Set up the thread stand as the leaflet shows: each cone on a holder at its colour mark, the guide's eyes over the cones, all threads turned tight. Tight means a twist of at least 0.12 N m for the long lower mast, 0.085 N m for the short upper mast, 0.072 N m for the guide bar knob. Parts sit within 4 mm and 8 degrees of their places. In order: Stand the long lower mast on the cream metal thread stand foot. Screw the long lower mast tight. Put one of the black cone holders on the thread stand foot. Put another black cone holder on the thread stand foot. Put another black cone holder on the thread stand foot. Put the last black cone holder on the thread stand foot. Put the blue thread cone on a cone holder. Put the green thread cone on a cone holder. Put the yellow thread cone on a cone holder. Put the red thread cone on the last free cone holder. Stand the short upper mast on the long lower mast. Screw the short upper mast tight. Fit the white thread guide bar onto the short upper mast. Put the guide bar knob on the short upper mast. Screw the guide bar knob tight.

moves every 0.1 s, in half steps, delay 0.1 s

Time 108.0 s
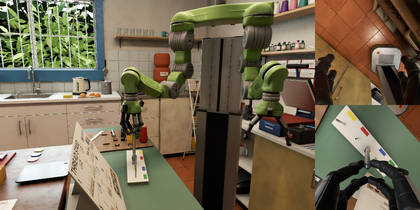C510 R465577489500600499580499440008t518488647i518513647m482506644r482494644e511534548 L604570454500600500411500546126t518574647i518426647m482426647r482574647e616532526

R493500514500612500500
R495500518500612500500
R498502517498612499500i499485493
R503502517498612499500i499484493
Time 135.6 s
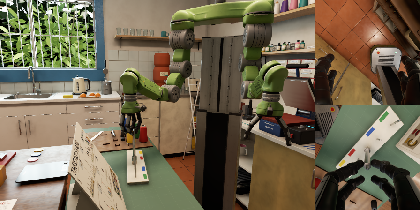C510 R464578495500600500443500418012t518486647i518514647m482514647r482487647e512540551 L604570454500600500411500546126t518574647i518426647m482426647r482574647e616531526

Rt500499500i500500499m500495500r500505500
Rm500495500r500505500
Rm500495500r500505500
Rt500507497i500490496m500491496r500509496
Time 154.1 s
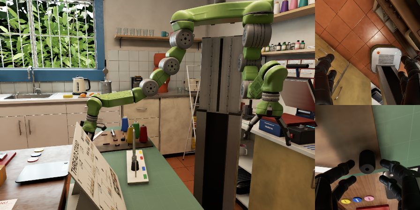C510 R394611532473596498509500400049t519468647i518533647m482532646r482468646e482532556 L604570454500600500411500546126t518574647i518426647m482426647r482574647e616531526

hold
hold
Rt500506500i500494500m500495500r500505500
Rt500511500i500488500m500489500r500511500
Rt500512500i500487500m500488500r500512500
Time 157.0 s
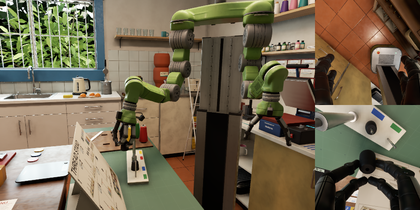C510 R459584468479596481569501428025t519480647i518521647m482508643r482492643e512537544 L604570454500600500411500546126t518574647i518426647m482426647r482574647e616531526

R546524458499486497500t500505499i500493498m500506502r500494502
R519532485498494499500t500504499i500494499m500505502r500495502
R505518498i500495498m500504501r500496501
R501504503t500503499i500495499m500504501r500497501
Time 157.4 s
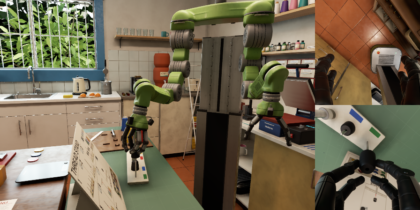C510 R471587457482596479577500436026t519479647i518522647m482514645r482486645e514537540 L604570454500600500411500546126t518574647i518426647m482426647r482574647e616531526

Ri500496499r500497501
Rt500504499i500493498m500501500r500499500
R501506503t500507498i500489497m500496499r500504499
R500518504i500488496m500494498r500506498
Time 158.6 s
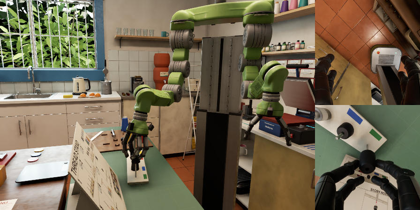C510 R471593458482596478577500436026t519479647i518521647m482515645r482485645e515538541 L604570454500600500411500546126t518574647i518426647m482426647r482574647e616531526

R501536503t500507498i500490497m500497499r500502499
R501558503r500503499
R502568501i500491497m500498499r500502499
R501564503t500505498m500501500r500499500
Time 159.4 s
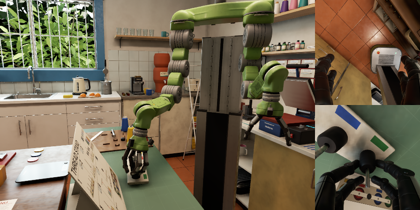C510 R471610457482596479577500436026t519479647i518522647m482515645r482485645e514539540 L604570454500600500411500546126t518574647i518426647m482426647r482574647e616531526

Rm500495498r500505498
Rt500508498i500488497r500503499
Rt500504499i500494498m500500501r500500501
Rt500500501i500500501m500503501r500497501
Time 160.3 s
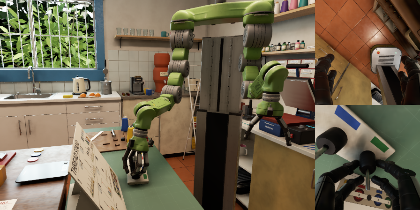C510 R471610458482596479577500436030t519477647i518524647m482515645r482485645e514539541 L604570454500600500411500546126t518574647i518426647m482426647r482574647e616531526

Rt500491500i500509500m500515501r500485501
Ri500507500m500513501r500487501
Rr500492501
Ri500501500r500496501
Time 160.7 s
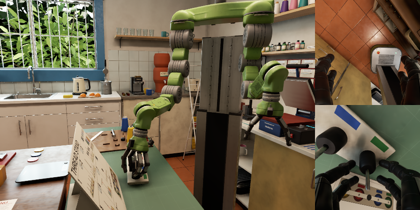C510 R471610458482596478577500436047t519469647i518532647m482529646r482472646e514539541 L604570454500600500411500546126t518574647i518426647m482426647r482574647e616531526

hold
Rm500501500
hold
R501482503
R501454503
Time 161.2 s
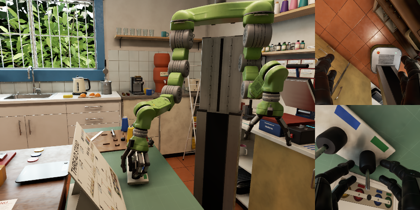C510 R471610458482596478577500436049t519468647i518533647m482532646r482468647e514539541 L604570454500600500411500546126t518574647i518426647m482426647r482574647e616531526

R501426503
R501408503
R500390500
R500378500
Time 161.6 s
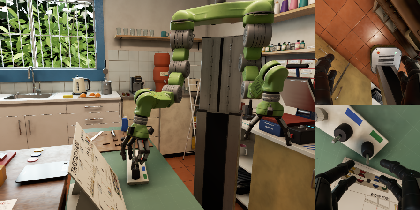C510 R471594458482596478577500436049t519468647i518533647m482532646r482468647e515539542 L604570454500600500411500546126t518574647i518426647m482426647r482574647e616531526

R499372506
R493370514503498499500e486460484
R482390540504492497500
R463426576504484497500
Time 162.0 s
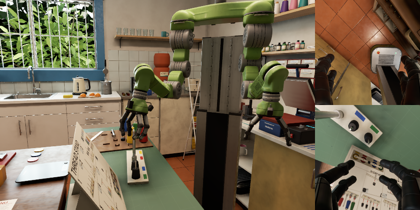C510 R470567460482596478578500437049t519468647i518533647m482532646r482468647e513533539 L604570454500600500411500546126t518574647i518426647m482426647r482574647e616531526

R452466603504478497500
R446498614504476497500
R444518617505474498500
R443524619505474498500
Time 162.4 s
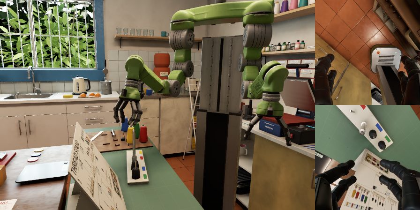C510 R460562481487596477587499450049t519468647i518533647m482532646r482468647e512532549 L604570454500600500411500546126t518574647i518426647m482426647r482574647e616531526

R444524617505474498500
R445524616505474498500
R446524618504476500500
R446524618504476500500
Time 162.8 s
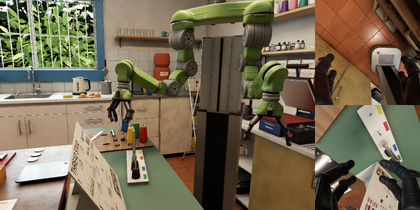C510 R448567505493597477595499468049t519468647i518533647m482532646r482468647e512533559 L604570454500600500411500546126t518574647i518426647m482426647r482574647e616531526

R446524618504474500500
R446524618506474501500
R447524621506476501500
R450524620506476501500
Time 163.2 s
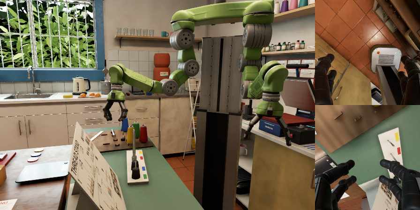C510 R437572529497598479599499485049t519468647i518533647m482532646r482468647e510532565 L604570454500600500411500546126t518574647i518426647m482426647r482574647e616531526

R459522623504474500500
R477522628504474500500
R500524631505474503500
R525524630505476503500
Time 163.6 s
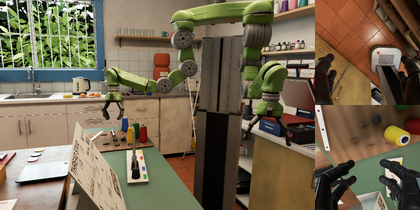C510 R430577555501598481600499504049t519468647i518533647m482532646r482468647e505530570 L604570454500600500411500546126t518574647i518426647m482426647r482574647e616531526

R545522627506476501500
R557520621504478500500e540488518
R565520619504478500500
R565520619504478500500
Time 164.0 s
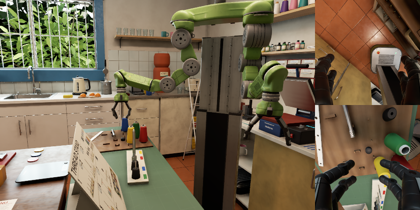C510 R439581581503598483598500520049t519468647i518533647m482532646r482468647e511529575 L604570454500600500411500546126t518574647i518426647m482426647r482574647e616531526

R561534610504480500500
R552562592504482500500
R535576563504488500500
R518570531
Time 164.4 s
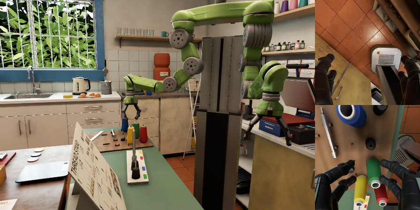C510 R450591602504599485594501533049t519468647i518533647m482532646r482468647e516529577 L604570454500600500411500546126t518574647i518426647m482426647r482574647e616531526

R506548510503498499500
hold
R501504498
hold
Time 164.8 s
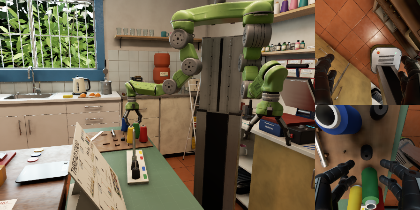C510 R451599604505599486594500535049t519468647i518533647m482532646r482468647e517532578 L604570454500600500411500546126t518574647i518426647m482426647r482574647e616531526

hold
hold
R500528500
R500556500
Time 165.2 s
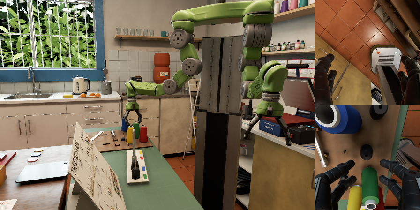C510 R451599604505599487594500535049t519468647i518533647m482532646r482468647e517532578 L604570454500600500411500546126t518574647i518426647m482426647r482574647e616531526

R500564500
R499552502
R502530501
hold
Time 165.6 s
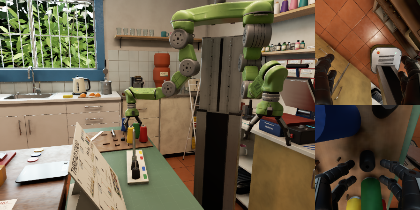C510 R451611604506599486594499535049t519468647i518533647m482532646r482468647e515535578 L604570454500600500411500546126t518574647i518426647m482426647r482574647e616531526

hold
hold
Rt500503500i500497500m500498500r500503500
Rt500508500i500492500m500492500r500508500
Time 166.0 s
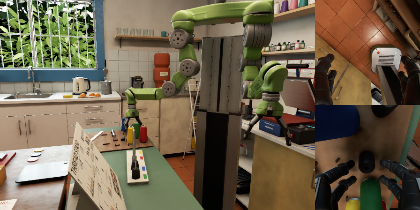C510 R451612604505599487594500535049t519468647i518533647m482532646r482468647e516536578 L604570454500600500411500546126t518574647i518426647m482426647r482574647e616531526

Rt500512500i500488500m500489500r500512500
Rt500511500i500489500m500489500r500511500
Rt500504499i500494499m500495499r500506499
Rt500508497i500487496m500489497r500512496
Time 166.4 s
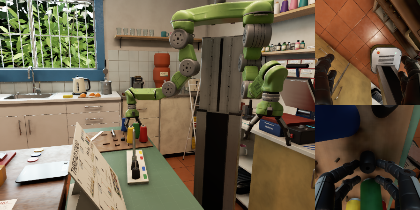C510 R451612604505599487594500535029t519478647i518523647m482522646r482479647e516536578 L604570454500600500411500546126t518574647i518426647m482426647r482574647e616531526

Rt500513495i500480492m500483494r500517493
Rm500484494r500516494
R502496501t500515495i500480493m500488496r500511496
R502474501i500480493
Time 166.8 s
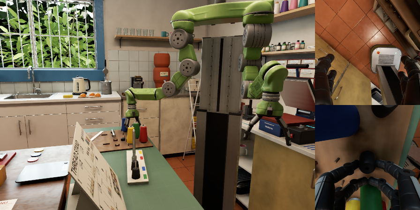C510 R451612604505599487594500535026t519479646i518521646m482507641r482494641e516536578 L604570454500600500411500546126t518574647i518426647m482426647r482574647e616531526

R500444500
R501414498
R500392496500496500500i500480493m500497499r500504499
R496386478500484500500t500513496i500481494m500498499r500503499
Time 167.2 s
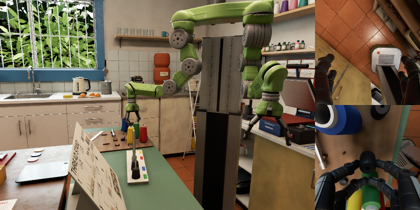C510 R451598604505599487594500535026t519480646i518521646m482507642r482494641e517533578 L604570454500600500411500546126t518574647i518426647m482426647r482574647e616531526

R488396453498470499500t500512496i500482494r500502499
R478432424499452497500i500483494m500499499r500501499
R472468400499436497500t500510497i500484495m500501500r500499500
R473492390499426497500t500509497i500486496m500502501r500498501
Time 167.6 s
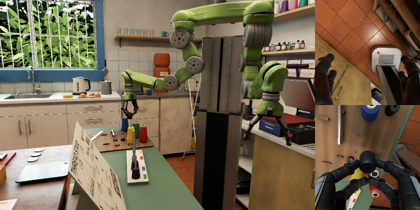C510 R448580592508599489581500558026t519480646i518522646m482507642r482494642e516526576 L604570454500600500411500546126t518574647i518426647m482426647r482574647e616531526

R482500387498424499500
R500502390497424501500
R516502394497422501500i500487496
R532502395497422501500t500509497m500501500
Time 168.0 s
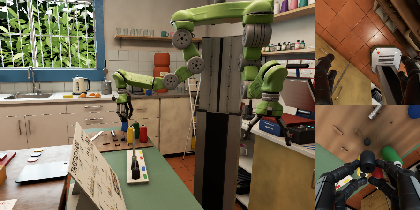C510 R445580569513599495539499592026t519479646i518522647m482509643r482492642e514524572 L604570454500600500411500546126t518574647i518426647m482426647r482574647e616531526

R540502397497422501500t500508498m500502501r500498501
R545502399498422499500i500488497
R545502399498422499500
R543502398498424499500m500501500
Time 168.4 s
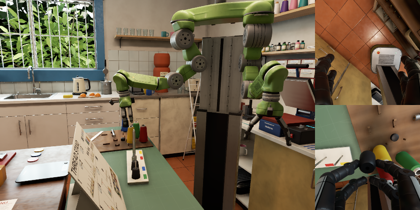C510 R454581548514599503483499598026t519479647i518522647m482510643r482491643e518522569 L604570454500600500411500546126t518574647i518426647m482426647r482574647e616531526

R540504399498424499500t500507498i500490497m500503501r500498501
R539504398496422498500t500505498i500492497m500504501r500496501
R539504398496422498500i500493498m500505502r500495502
R537506402497428501500t500504498i500494498
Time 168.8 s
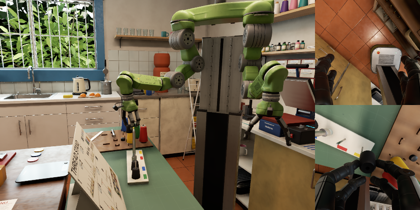C510 R462582526511599510433500574027t519479647i518522647m482513644r482488644e518521565 L604570454500600500411500546126t518574647i518426647m482426647r482574647e616531526

R531512413497436501500t500507498i500490497m500499500r500501500
R520526443498458499500t500511496i500485495m500493497r500507497
R511536474498480499500t499514495i500480493m500487495r500513495
R505528494r500510495
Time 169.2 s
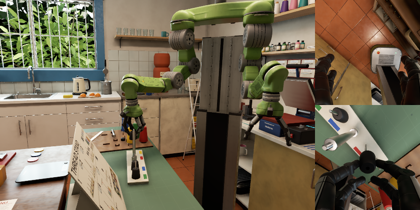C510 R467586511506599514410500543026t519480646i518522647m482512644r482490644e516521559 L604570454500600500411500546126t518574647i518426647m482426647r482574647e616531526

R502510501497498501500m500494498r500506498
Rt500512497i500483495m500499500r500501500
R501500503498500499500t500510497i500486496m500502501r500498501
Rt500508497i500488496m500503501r500497501
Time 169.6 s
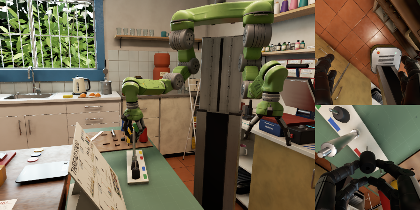C510 R467588511506599513409500542026t518480647i518522647m482507642r482494642e516523558 L604570454500600500411500546126t518574647i518426647m482426647r482574647e616531526

Rt500506498i500491497m500506502r500494502
R502510501t500505499i500493498m500507502r500493502
R502522501t500504499m500507502r500494502
R500522500t500506499i500491498m500502501r500498501
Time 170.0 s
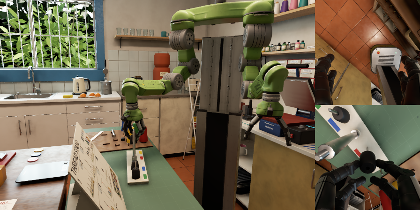C510 R467590510506599513409501542027t518479647i518522647m482513644r482488644e516523558 L604570454500600500411500546126t518574647i518426647m482426647r482574647e616531526

R500514500t500507498i500490497m500499500r500501500
R500506500t500509497i500487496m500495498r500505498
Rt500508497i500489497m500497499r500503499
Rt500507498i500491497m500499500r500501500
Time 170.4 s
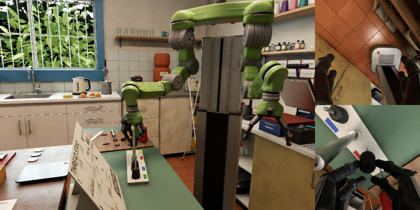C510 R467593510506599512409501542026t518479647i518522647m482512644r482489644e516525558 L604570454500600500411500546126t518574647i518426647m482426647r482574647e616531526

Rt500505498i500492498m500503501r500497501
R501504503i500493498m500504501r500496501
R501524503t500504499i500494498m500504501r500496501
R502546501t500506499i500492498m500501501r500499501
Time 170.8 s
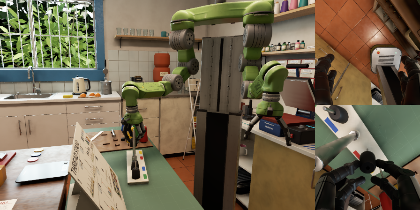C510 R467594510506599512409500542027t518479647i518522647m482514645r482487645e516525558 L604570454500600500411500546126t518574647i518426647m482426647r482574647e616531526

R502564501t500509497i500487496m500495498r500505498
R502568501t500512496i500483495m500491497r500509497
R502556501t500510497i500486496m500494498r500506498
R501538503t500507498i499489497m500500501r500500501
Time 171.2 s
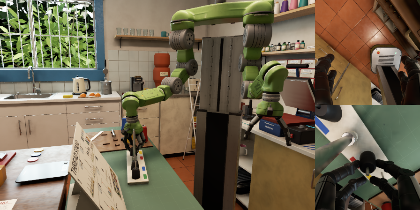C510 R467607510507599513409501542026t518480647i518521647m482510643r482491643e515529557 L604570454500600500411500546126t518574647i518426647m482426647r482574647e616531526

R501518503t500506498i499491498m500505502r500495502
Rt500505498i499493498m500506502r500493502
Rt501504499i499495499m500506502
Ri499495499m500505501r500495501
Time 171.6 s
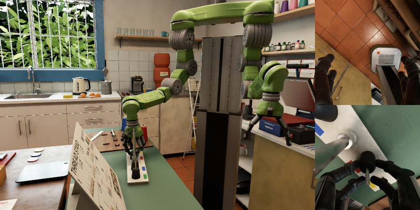C510 R467611510506599512409500542026t518479647i518522647m482513645r482488645e515530557 L604570454500600500411500546126t518574647i518426647m482426647r482574647e616531526

Rt500503499i499496499m500503500r500498500
Rt500501500i500499500m500499500r500501500
Rt499500500i500501500m500497499
Rt500499500i500501500m500499500r500501500
Rt500498500i500502500m500501500r500499500
Rt500497500i500502500m500503500r500497500
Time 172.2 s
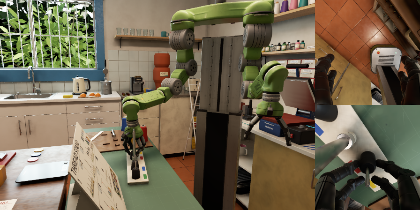C510 R467611510506599512409500542029t518478647i518523647m482515645r482486645e515531557 L604570454500600500411500546126t518574647i518426647m482426647r482574647e616531526

Rt500494499i500505499m500508500r500492500
Rt500490500i500510500m500514501r500485501
Rt500492499i500508499m500514501r500485501
Ri500505500r500489501
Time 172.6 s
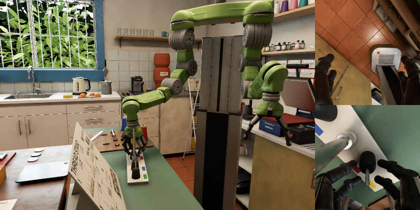C510 R467611510506599512409501542044t518470647i518530647m482524646r482477645e515531557 L604570454500600500411500546126t518574647i518426647m482426647r482574647e616531526

R500498500t500499500r500494501
Rm500503500
hold
Rr500499500
R501494503
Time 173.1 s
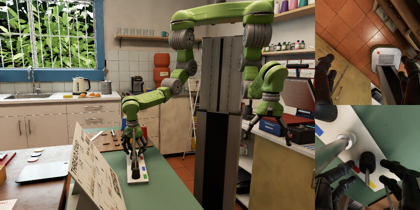C510 R467611510506599512409501542049t518467647i518533647m482532646r482468647e515531557 L604570454500600500411500546126t518574647i518426647m482426647r482574647e616531526

R501474503
R502452501
R502432501
R502420501
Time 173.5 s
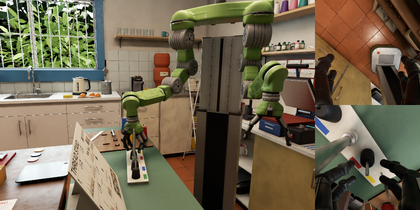C510 R467604510506599512409500542049t518467647i518533647m482532646r482468647e515529557 L604570454500600500411500546126t518574647i518426647m482426647r482574647e616531526

R501406503e502458501
R501400503
R502422501
R500456500
